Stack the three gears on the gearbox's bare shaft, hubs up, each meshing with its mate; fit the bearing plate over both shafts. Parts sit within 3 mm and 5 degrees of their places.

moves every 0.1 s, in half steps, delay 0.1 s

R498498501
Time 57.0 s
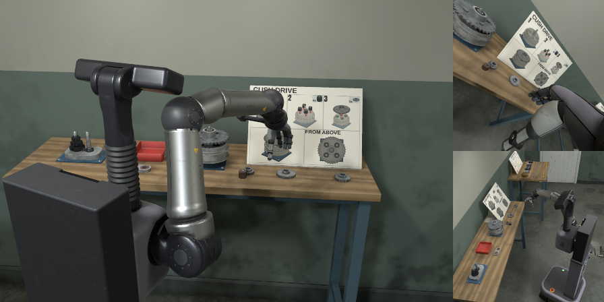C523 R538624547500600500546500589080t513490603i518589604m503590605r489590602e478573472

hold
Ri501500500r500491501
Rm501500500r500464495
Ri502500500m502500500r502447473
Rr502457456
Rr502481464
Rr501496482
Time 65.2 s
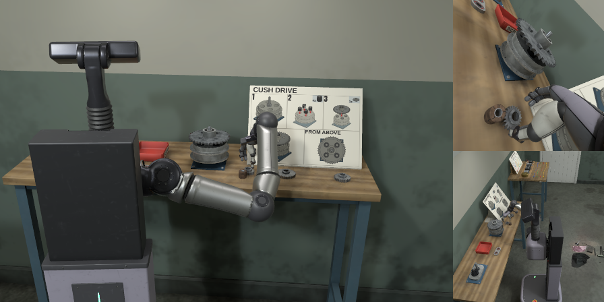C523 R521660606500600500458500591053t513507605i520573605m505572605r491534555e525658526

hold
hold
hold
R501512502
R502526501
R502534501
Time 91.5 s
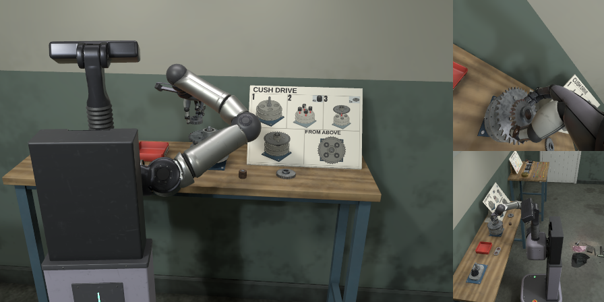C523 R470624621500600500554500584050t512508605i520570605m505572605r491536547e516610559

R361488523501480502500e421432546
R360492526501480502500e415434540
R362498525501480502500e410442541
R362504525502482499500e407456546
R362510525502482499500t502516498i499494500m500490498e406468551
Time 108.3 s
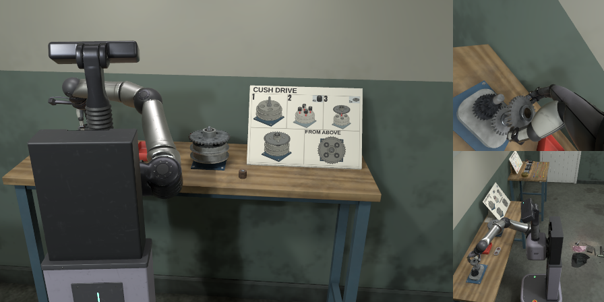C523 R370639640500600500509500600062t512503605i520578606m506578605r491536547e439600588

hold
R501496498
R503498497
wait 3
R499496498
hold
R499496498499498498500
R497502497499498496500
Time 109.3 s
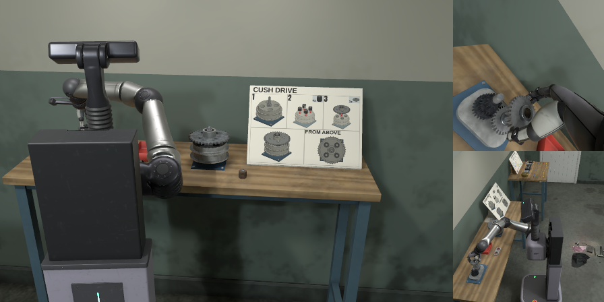C523 R370640639500600500509500600062t512503605i520578606m506578605r491536547e440599588

R495508495498500494500e488510503
R493514496
R495518497t502514500m499492500
R498524499
R501530498
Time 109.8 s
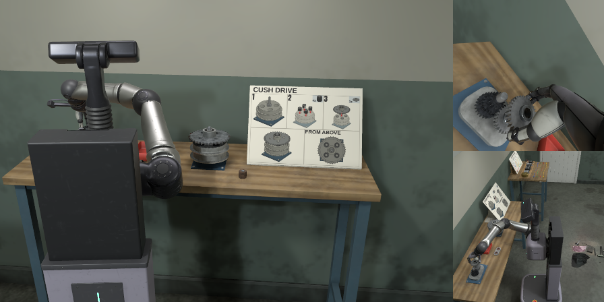C523 R369642639503600499509500600062t513503605i520578606m505578605r491536547e438601589

R501532498
R499530498
R499526498
R499522498t499514500
hold
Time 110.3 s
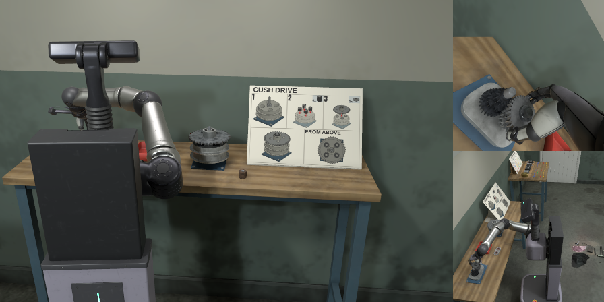C523 R369648639503600499509501600062t514503605i520578606m505578605r491536547e438602590

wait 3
Rt500507500i500496500m500496500
Rt500499500i500499500m500499500
R499496498t500499500i500502500m500502500
R499492498t500498500i500503500m500503500
R499474498t500498500i500503500m500503500
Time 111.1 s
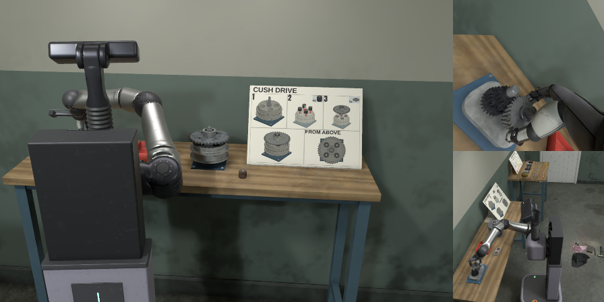C523 R369650639503600499509500600065t513501605i520578606m505579605r491536547e438603590

R505456495i500497500m501496500r500497509e505488495
R530444481t500498500e533474493
R561444467500504500500e568464492
R592458450501506502500t500498500i500497500m500495500e601458489
R610474441501506502500i500496500e619462486
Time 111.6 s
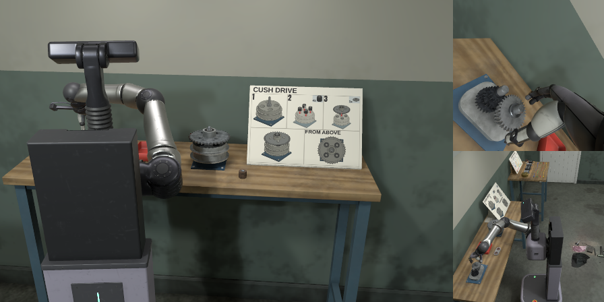C523 R372644638503600499509500600066t513498605i520577606m506577605r492533555e443599589

R619494436501506502500e626470482
R621510434500508500500t500501500i500501500e625480478
R619526434500508500500t500509501i500498500m500496499r500500499e620492476
R618538437498508501500t500506500m500499500r500501500e617502472
R614550438498508501500t500501500i500500499m500499500e610512472
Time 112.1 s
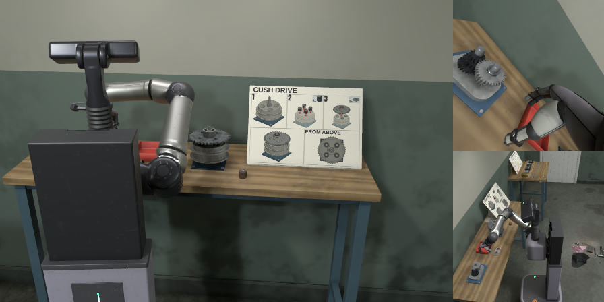C523 R394640626501600501514499599063t513497605i520574606m506573605r492533556e468593585

R608560441498508501500t500504500i500497500m500497500r500500499e604520472
R597572446498508501500t500501499i500499500m500501500r500499500e591528477
R583578455e574532484
R556572468t500501499i500501500r500500501e548528493
R530558481t500502500i500499500m500499500e523522502
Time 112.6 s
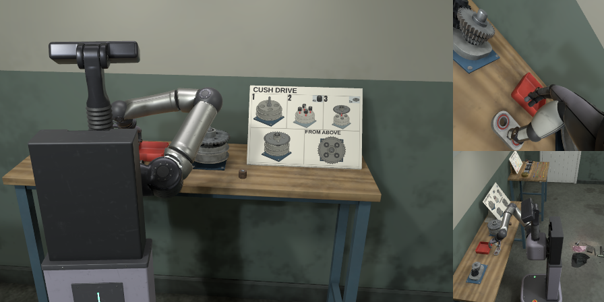C523 R418653614500600500519500598054t513504605i520571605m506571605r492533555e488597580

R510538491i500501500m500501500
hold
Rm500501500
hold
R499500498500502500500
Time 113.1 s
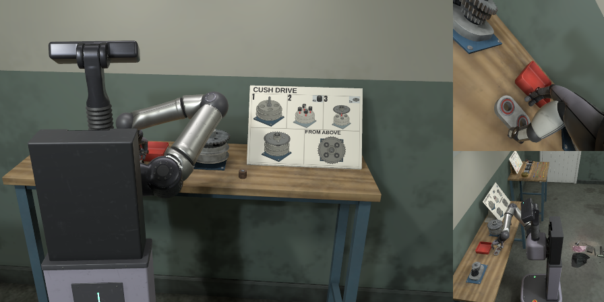C523 R422661611500600500520500598054t513506605i520572605m506572605r492534556e492600580

hold
hold
hold
R496512501
R496524501
R496532501
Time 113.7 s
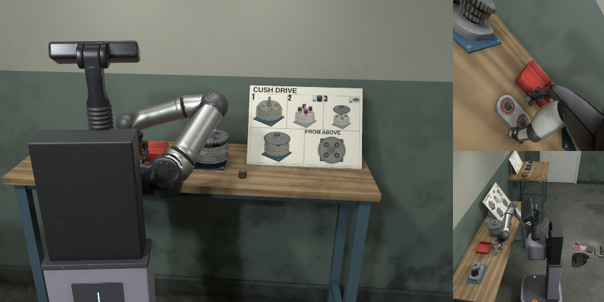C523 R422662611500600500520500598054t513506605i520572605m506572605r492534556e491600581

R496530501
R498524499
R498518499
hold
hold
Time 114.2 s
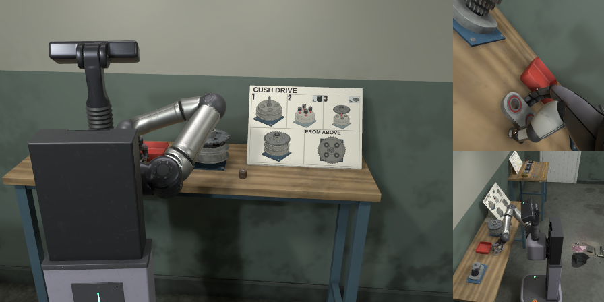C523 R422667611500600500520500598054t513506605i520572605m506572605r492534556e490602583

hold
Rt499504500i500496500m500496500
Rt499511500i500488500m500488500
hold
Rt500511500i500490500m500490500
R500502500t500499500i500497500m500502500
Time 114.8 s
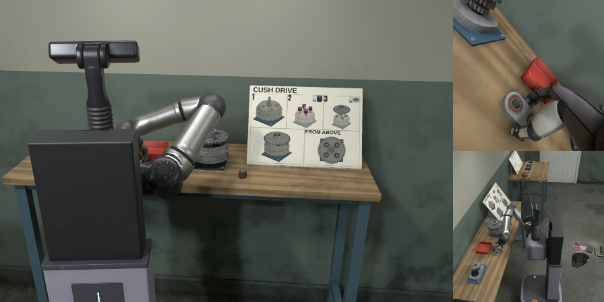C523 R422668611500600500520500598040t512511605i520564606m505564605r492534556e490602583

Rt501507499i500496499m500497499r500500499
Rt501516497i499493498m500493498r500500497
Rt502523495i499490498m499490497
Ri499490498
R498498501t502523495i499488498m499489497r500500498
R498478499r500500498
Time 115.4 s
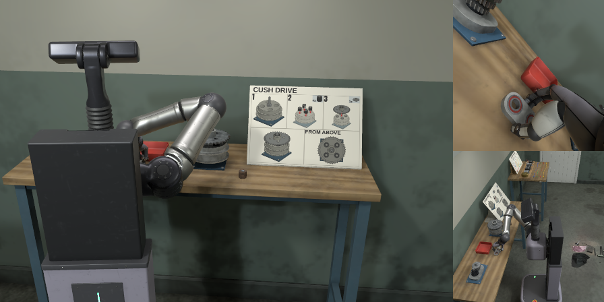C523 R422668611500600500520500598037t513513605i520562605m505562605r492534553e490602583

R494452502t501522495r500500498e503488489
R476422511e489476489
R452404521500498500500m500489497r500500498e465468495
R425402535500496500500e438464507
R402410545500494500500e417468514
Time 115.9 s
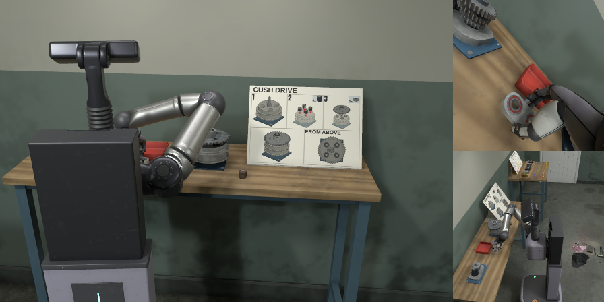C523 R420660612500600500520500598036t512513605i520562606m505562605r492534551e488599581

R390420551500492500500r500501498e402474521
R384430554500492500500e392482521
R380438555502492499500e385490521
R377448558502492499500e379500519
R373460560502492501500r500501499e374510516
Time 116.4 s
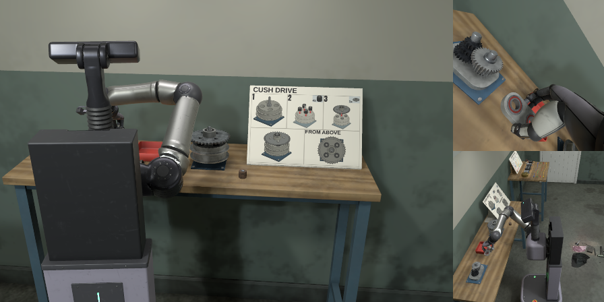C523 R398642624500600499516501599036t512513605i520562606m505562605r492535548e469593585

R371472560501492502500e369520513
R373486560502492501500e365532508
R382498555502492501500
R408512544
R439520529
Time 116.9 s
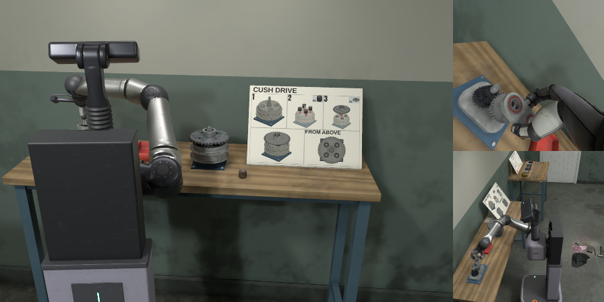C523 R374636635500600499511501599036t512513605i520562606m505562605r491536547e442598587

R469516517
R488510508
hold
hold
hold
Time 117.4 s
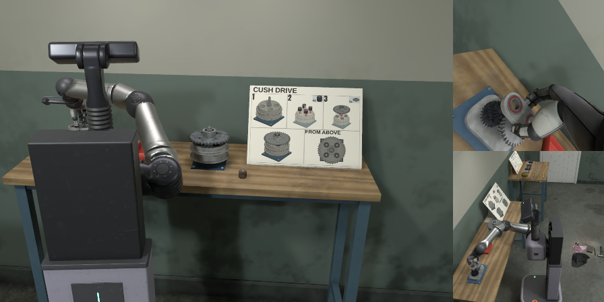C523 R364639640500600500509500600036t512513605i520562606m505562605r491536547e433602587

R498504501500498500500
R497510503
R497516503502498501500
R499518502
R500518500
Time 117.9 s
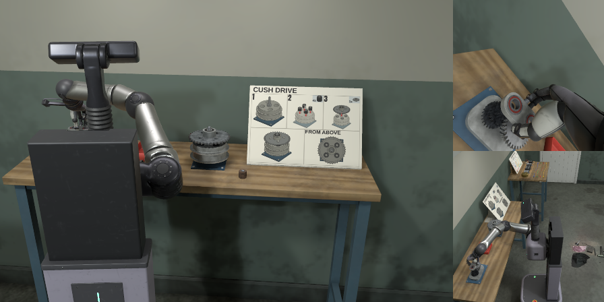C523 R363641641500600500508500600036t512513605i520562606m505562605r491536547e432603587

R501518498500500500500
R499520498
R500520500
hold
R500506500
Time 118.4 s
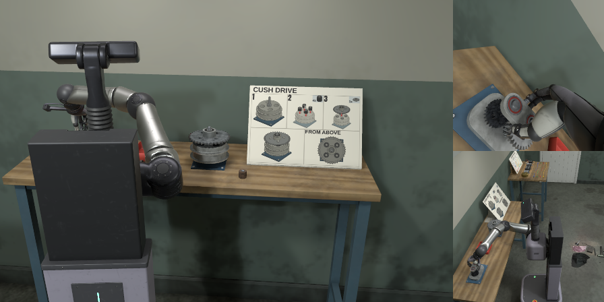C523 R364646640500600501508499600036t512513605i520562606m505562605r491536547e433603588

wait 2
Rt502517497i499491498m500492498
R498500499t501506499i500497499m500497499
Rt500499500i500501500m500501500
R498494499t500498500i500502500m500502500
R499478498t500497500i500503500m500503500
R499456498t500496500i500504500m500504500e496492495
R499426490t500494500i500509500m500509500r500499504e492484486
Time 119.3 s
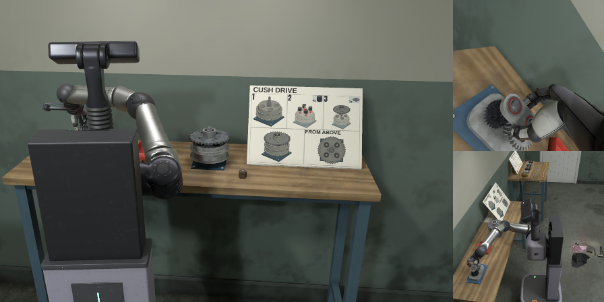C523 R364644641500600501508499600043t512509604i520564605m505565605r491536547e433603588

R498404478t501497500e490474478
R496402449m500505500r500499505
R493410423r500499505
R493424405
R492436403
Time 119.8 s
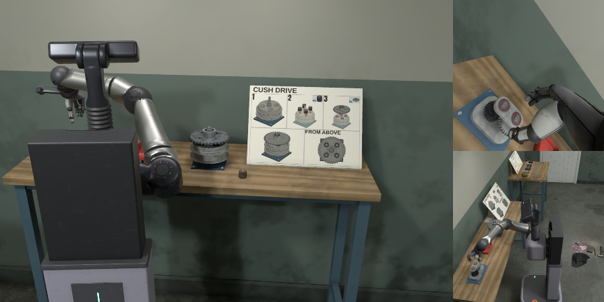C523 R363627632499600501508499600054t512505604i520573605m505573605r492534554e432597583

R494452419r500500501e505468472
R496466439e503480481
R498480463
hold
hold
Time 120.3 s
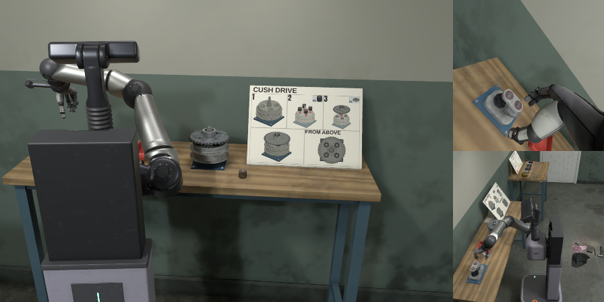C523 R362618619499600501508499600055t513505604i520573605m505573605r492534555e433591578

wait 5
R498500501
hold
hold
hold
hold
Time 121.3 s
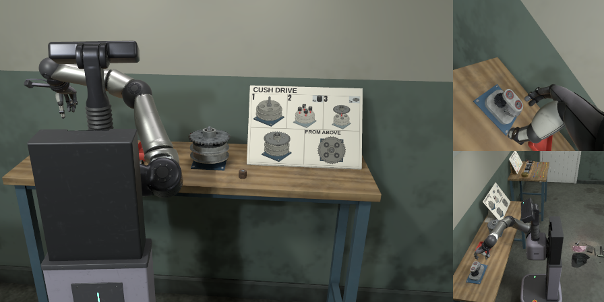C523 R362618618500600501508499600055t513505604i520573605m505573605r492534555e433591578

hold
hold
hold
hold
hold
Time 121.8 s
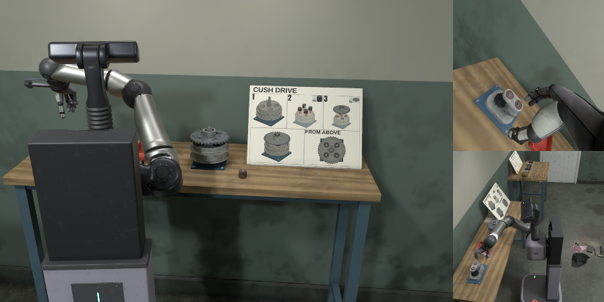C523 R362618618500600501508499600055t513505604i520573605m505573605r492534555e433591578

hold
hold
hold
hold
hold
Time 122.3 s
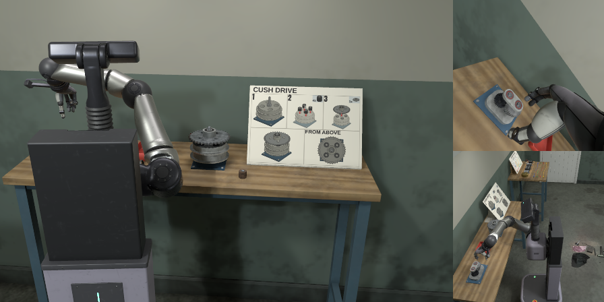C523 R362618618500600501508499600055t513505604i520573605m505573605r492534555e433591578

done
